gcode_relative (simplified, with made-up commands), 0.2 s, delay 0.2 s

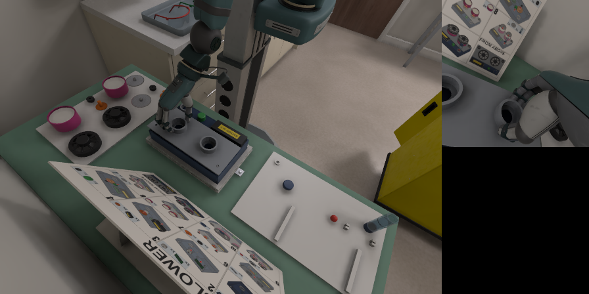R -55 -498 97, 7 -4 -100, -36 -93 1, 42, tips 15 18 124, 24 75 125, 6 75 126. Base. Camera 242 -794 563, -26 52 -81, 84 53 6

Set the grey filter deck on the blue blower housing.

G91 G1 X0.2 Y0.8 Z0.4 A0.0 B0.0 C0.0 S27.1
